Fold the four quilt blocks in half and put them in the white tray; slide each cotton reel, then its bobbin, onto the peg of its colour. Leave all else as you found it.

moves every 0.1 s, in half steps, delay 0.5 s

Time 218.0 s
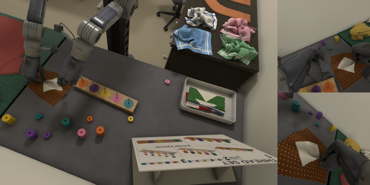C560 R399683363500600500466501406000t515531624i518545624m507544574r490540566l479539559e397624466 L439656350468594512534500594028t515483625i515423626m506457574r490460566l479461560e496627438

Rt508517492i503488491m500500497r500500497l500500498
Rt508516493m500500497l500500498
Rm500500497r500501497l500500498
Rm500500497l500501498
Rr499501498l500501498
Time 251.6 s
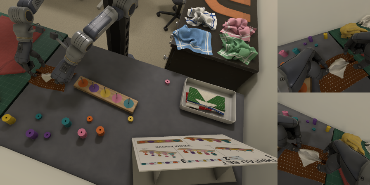C560 R397674373526596490463500407030t515516625i515578626m506544574r490540566l479539560e399629481 L422674361456589515533500594001t515472624i518458622m506455563r490457556l478458551e497628443

L503510503
L501518504
L500520503
L501524504
L503522503
L503518503
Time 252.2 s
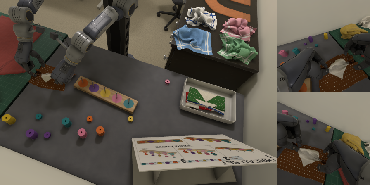C560 R397674373526596490463500407030t515516625i515578626m506544574r490540566l479539560e399629481 L422674361456589515533500594001t515472624i518458622m506455563r490457556l478458551e497628443

L501510501
hold
L501500501
hold
hold
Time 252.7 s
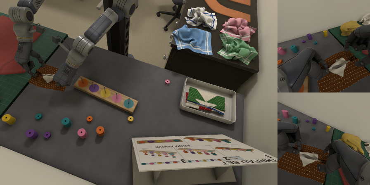C560 R397674373526596490463500407030t515516625i515578626m506544574r490540566l479539560e399629481 L422680361456589516534500594001t515472624i518458622m506455563r490457556l478458551e497628443

Lt501488497i501506497m500500501r500500501
Lt500494498i499493501m500501505r500502503l501502502
Lt500501500i497476504m500501509r500503506l501503505
Lt500504501i497475503m500499507r500502508l501502508
Li498480501m500500503l500501506
Li499492500m500500502r500500504
Lm500500502
Lm500500502
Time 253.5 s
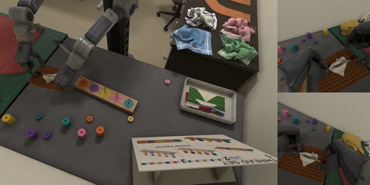C560 R397674373526596490463500407030t515516625i515578626m506544574r490540566l479539560e399629481 L422681361456589516533500594000t515471624i518457623m506456564r490457557l478459551e497628443

Lm500500502
hold
hold
hold
hold
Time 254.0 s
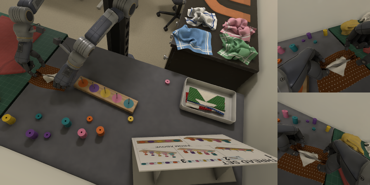C560 R397674373526596490463500407030t515516625i515578626m506544574r490540566l479539560e399629481 L422681361456589516533500594017t515475625i515431626m506456573r490460566l479461559e497628443

hold
R500498503 L503480503t500507500i500493500
R499498504499498499500 L506458503t500516500i500485500
R499496504500496497500 L514438503t500520500i500480500
R499494504499494499500 L525426503
R501492504499486501500 L538426507
R503492506500480503500 L547434510
R504494504501476504500 L548452511
R506496506501476504500 L545472511
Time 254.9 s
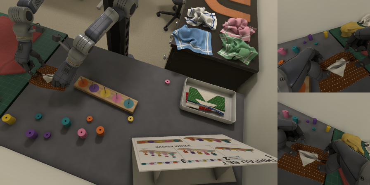C560 R397674373527596490465500407030t515516625i515578626m506544574r490540566l479539560e399629481 L423674362456589515533500594038t515489625i515417626m506456574r490460566l479461559e498629444

R506496506501474504500 L544484512
R507498507500470506500 L543486514
R510498507499468507500 L543488514
R513496507499466507500e477490489 L541488515499500499500
R516496507500466508500 L543492517499500496500
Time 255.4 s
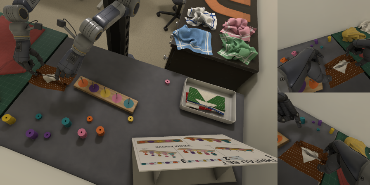C560 R398672374526596495480500402030t515516625i515578626m506544574r490540566l479539560e397629480 L433659363456589515533500594049t515497625i515410626m506456574r490460566l479461559e501630447

R514498506500464508500 L543492517
R516498507500464508500 L544494518500500497500
R516498507497464509500 L544494518500500497500
R520498508497464509500 L545496520500500497500
R518498507496464507500 L545498520500500497500
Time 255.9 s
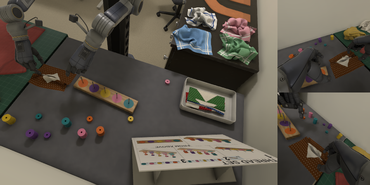C560 R400672376520598501509500400030t515516625i515578626m506544574r490540566l479539560e393627478 L445656367457589515533501594049t515497625i515410626m506456574r490460566l479461559e506631452

R517500508497466506500 L547500521500500497500
R517500508497466506500 L547502521497500497500
R520502508496466504500 L545508522
R523506508496468504500 L548512522500502497500
R523508508494468506500 L551518525500500497500
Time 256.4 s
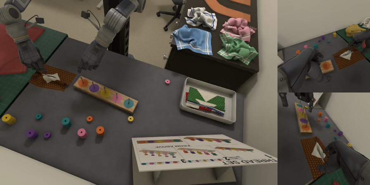C560 R404672377511599505542500409030t515516625i515578626m506544574r490540566l479539560e389625474 L457655371459590514533500594049t515497625i515410626m506456574r490460566l479461559e511632458

R523508508494466506500 L550524527499500496500
R524510510496466504500 L550528527
R526512508496468504500 L550528527500500497500
R520510506496474501500 L540524522500500497500
R513506504497482500500 L527516515
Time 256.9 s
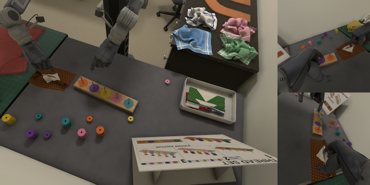C560 R409673379504600504568500427030t515516625i515578626m506544574r490540566l479539560e387623471 L470657377462591513533500594049t515497625i515410626m506456574r490460566l479461559e515632466

R507502504499492501500 L514508508499500499500
R503500503
hold
hold
hold
